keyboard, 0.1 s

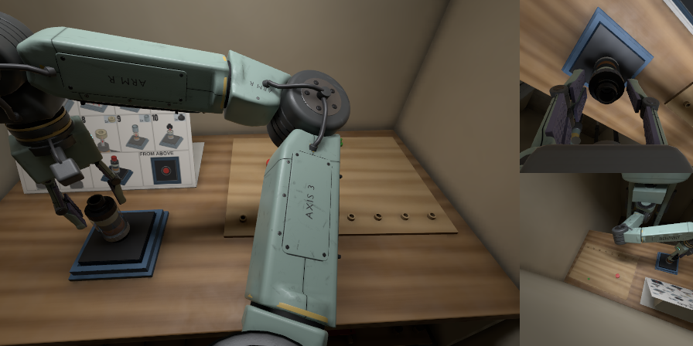R -279 333 275, 0 100 0, 77 0 64, 56. Base. Head -3 43. Camera 464, 0 69 73, 100 0 0

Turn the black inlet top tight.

-
